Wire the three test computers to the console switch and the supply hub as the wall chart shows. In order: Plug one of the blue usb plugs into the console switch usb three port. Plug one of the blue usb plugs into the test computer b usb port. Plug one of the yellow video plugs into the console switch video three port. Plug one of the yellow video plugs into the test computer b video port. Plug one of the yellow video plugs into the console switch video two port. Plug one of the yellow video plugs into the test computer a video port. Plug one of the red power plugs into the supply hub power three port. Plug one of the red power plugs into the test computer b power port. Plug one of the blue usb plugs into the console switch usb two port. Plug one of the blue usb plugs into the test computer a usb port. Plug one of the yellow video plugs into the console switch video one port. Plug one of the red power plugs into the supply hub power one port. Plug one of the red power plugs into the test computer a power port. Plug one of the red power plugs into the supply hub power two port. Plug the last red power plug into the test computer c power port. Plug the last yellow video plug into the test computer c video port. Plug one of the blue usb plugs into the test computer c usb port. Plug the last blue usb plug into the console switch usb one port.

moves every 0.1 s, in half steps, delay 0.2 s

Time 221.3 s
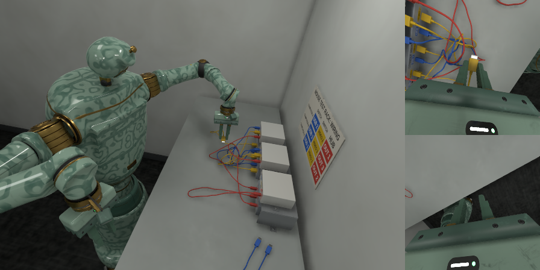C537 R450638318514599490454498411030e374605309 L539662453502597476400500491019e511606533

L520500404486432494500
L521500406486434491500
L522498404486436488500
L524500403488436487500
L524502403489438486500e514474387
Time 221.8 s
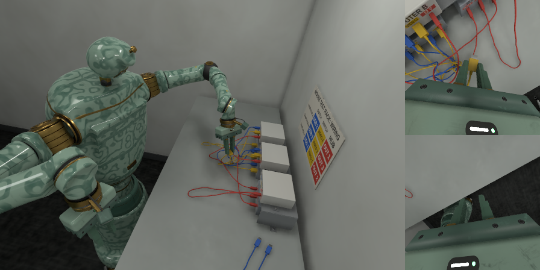C537 R450638318514599490454498411030e374605309 L545662428522594472423499436019e519602513

L527508403491442484500e506478378
L529516406491446484500
L539528413493452484500
L550536425495458486500
L555534448496470487500
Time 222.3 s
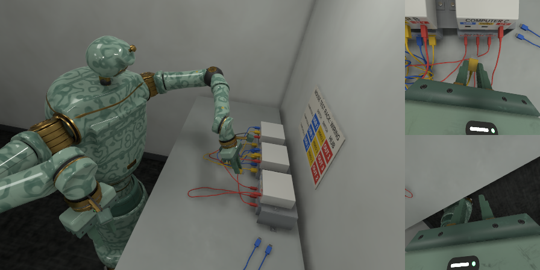C537 R450638318514599490454498411030e374604309 L552666403543588483465499406019e520599481

L552524473497484491500
L533512491
hold
hold
hold
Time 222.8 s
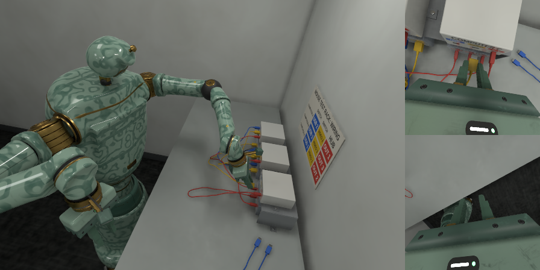C537 R450638318514599490454498411030e374604309 L562672395550586488480498402019e519605469

hold
L503498503
L508496500501498501500
L516496499500498503500
L517496498500500503500
L514498498
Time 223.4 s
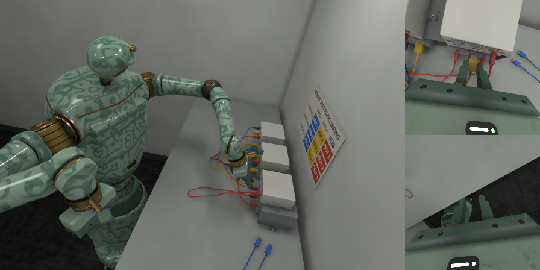C537 R450638318514599490454498411030e374605309 L563671395550586488480498402019e519605468

L514498498
L514498498
hold
hold
hold
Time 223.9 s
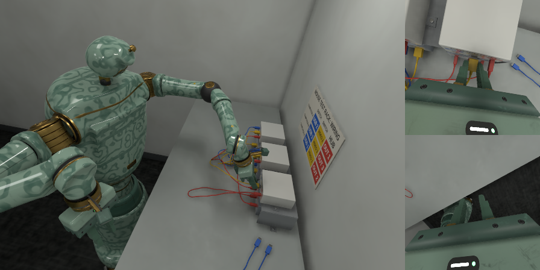C537 R450638318514599490454498411030e374605309 L567671394548587489480498402019e518607467

L517500498
L527500496
L524500496
hold
hold
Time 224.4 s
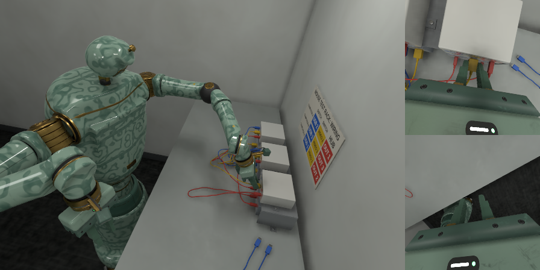C537 R449638318514599490454498411030e374605309 L569671394548587488480498402019e518608466

L506500500
L497502503
L494500503
hold
hold
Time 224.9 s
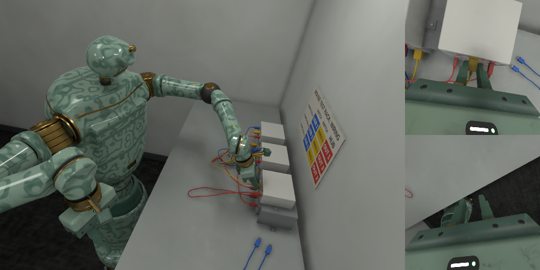C537 R450638317514599490454498411030e374605309 L569671394549587489480498402019e518608466

L496500501500500500513
hold
hold
hold
hold
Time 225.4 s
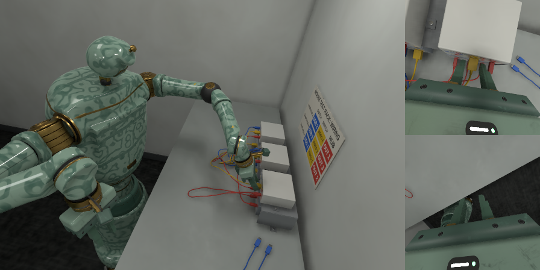C537 R450638318514599490454498411030e374605309 L568671394549586488480498402032e518607467

hold
L481476509
L465454522501500501500e503456533
L456442550501502504500e507442562
L453444575503506509500e508442587
L456452594503508511500
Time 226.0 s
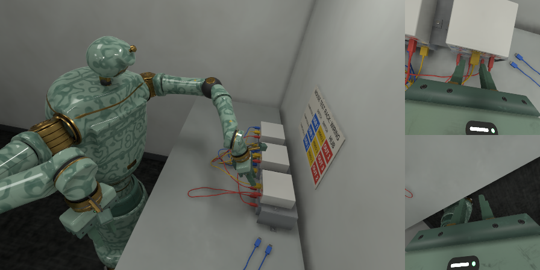C537 R450638317514599490454498411030e374605309 L562664399548587488479498402032e519600474

L460462604504508513500
L462466605505510514500
L462468605507512516500
L462468608505512517500
L462468608505512517500
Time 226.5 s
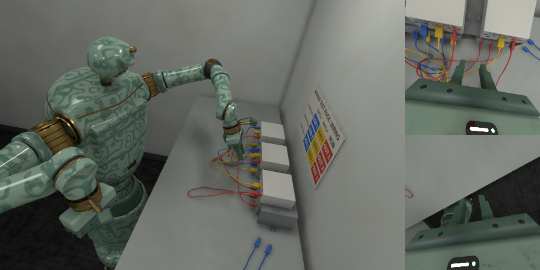C537 R450638318514599490454498411030e374605309 L552653425538591487470499405032e519592502

L462468608507512516500
L462468608507512516500
L462468608507510516500
L463468607508510514500
L463466607508510512500
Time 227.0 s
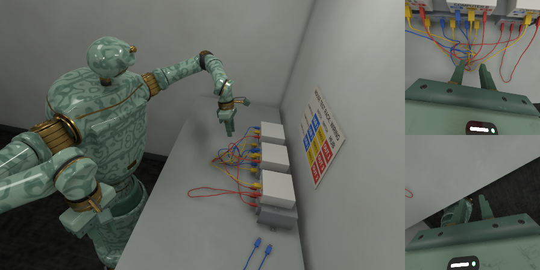C537 R450638318514599490454498411030e374605309 L542645453525596487460498408032e510593529

L463466604508508512500
L469472587505506509500
L478478564504504507500
L488488536
hold
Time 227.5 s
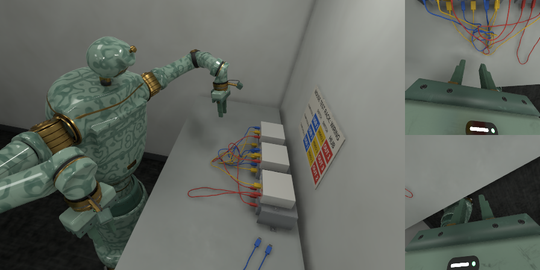C537 R450638318514599490454498411030e374605309 L534637476518598490454499411032e498599547

hold
hold
L499498501 B500500502
B500499507
B500499516
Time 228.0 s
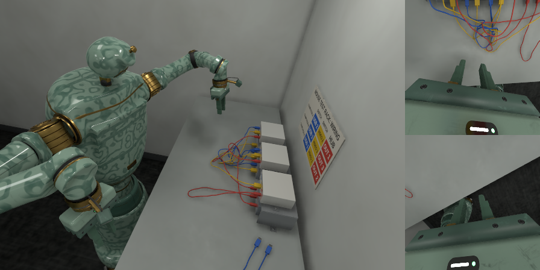C537 R450638318514599490454498411030e375605309 L533637478517598491454499411032e497599548

B500499525
B499498533
B499498541
B499497549
B499497556
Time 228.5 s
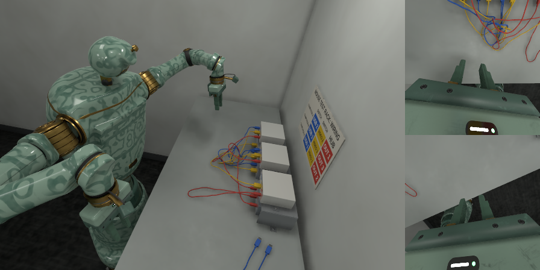C537 R462638323515599492463498407030e388605307 L529637491517598492463499407032e487599557

B499497563
B499496569
B499496574
B499496577
B499496581
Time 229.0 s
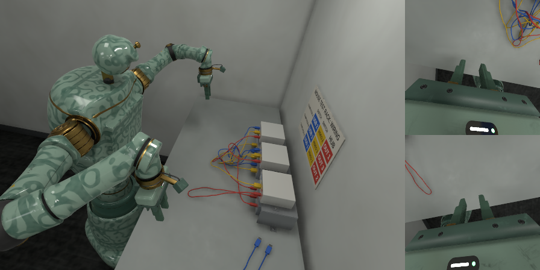C537 R489638340516599495486498401030e420605307 L515637519519598497486499401032e458599573

B499495583
B499495585
B499496585
B499496585
B499495584
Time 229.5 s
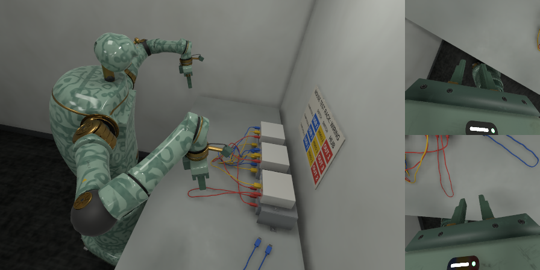C537 R516638370517599501516498401030e460605318 L487637549519598502517499401032e416599583

B499495581
B499496578
B499497574
L499500501 B499497569
B499496563
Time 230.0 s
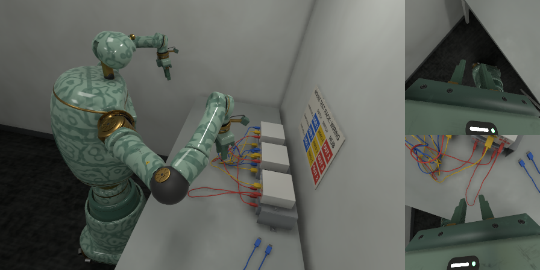C537 R532638406516599505544498410030e494605340 L452637568517598508545499410032e375599581

B499497557
B499497550
B499498543
B500498535
B500499526
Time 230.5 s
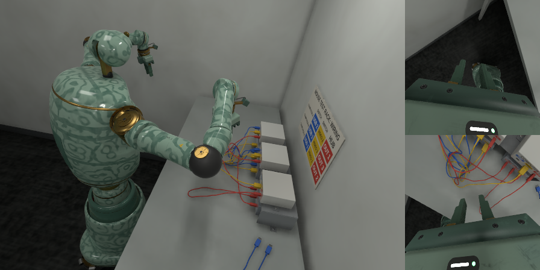C537 R537638432515599508561498421030e513605360 L426637576515598511562499421032e348599572

B500499517
B500499508
hold
hold
hold
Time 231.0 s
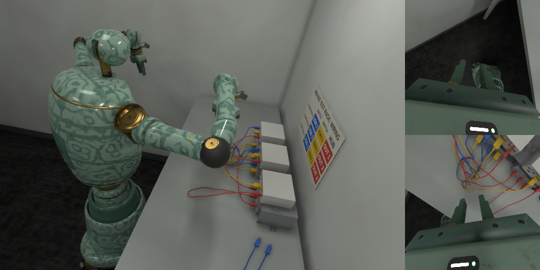C537 R537638440514599509565498424030e518605366 L419637577515598512566499425032e341599569

hold
R506510475501498499500
R514520448503498497500
R522532424504498496500
R526538414504496496500
R528540410506494494500
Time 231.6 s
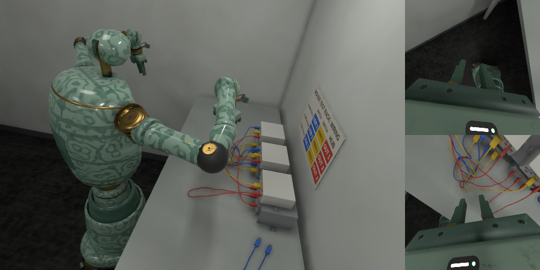C537 R539641435515598510566498425030e515608361 L419637577515598512566499425032e341599569

R528538410506494492500
R528536407506494492500
R529536409506492492500e429546454
R529536409507492490500e434548466
R529536409509492492500e437548471
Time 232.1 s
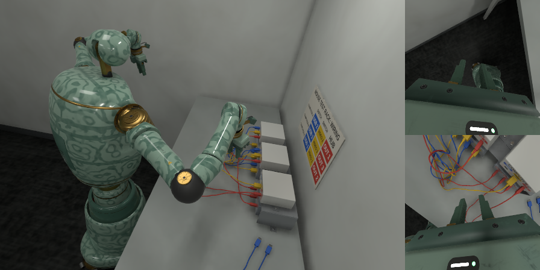C537 R546652409519597517570499429030e494621342 L419637576515598512566499425032e341599569

R528536407509492492500e441544479
R528538407507492490500e448546486
R529536409507492490500e458544493
R528538407507494493500e469542499
R528538407507494493500e477536502
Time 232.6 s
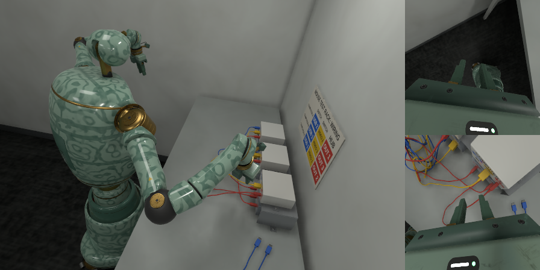C537 R553662385524593527576499435030e479634337 L419637576515598512566499425032e341599569

R528540407507494493500e487536507
R528544410507494493500
R526548414504494493500
R525556419504496493500
R523562426504496496500e518522516
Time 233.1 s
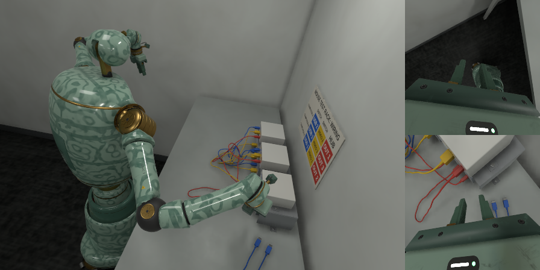C537 R560674361526590536580501440030e476642338 L419637576515598512566499425032e341599569

R517560448503498497500e517526517
R511550471500498497500
R505528487
R502508496
R500500500
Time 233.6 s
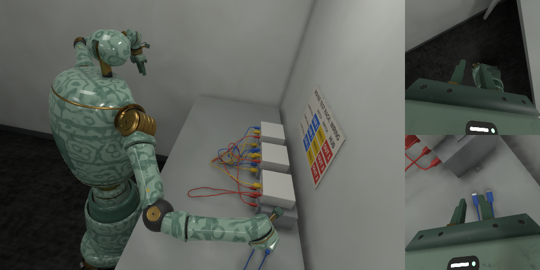C537 R564689347527588540582501443030e479647341 L419637576515598512566499425032e341599569

hold
hold
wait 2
R501496499
hold
R500498500
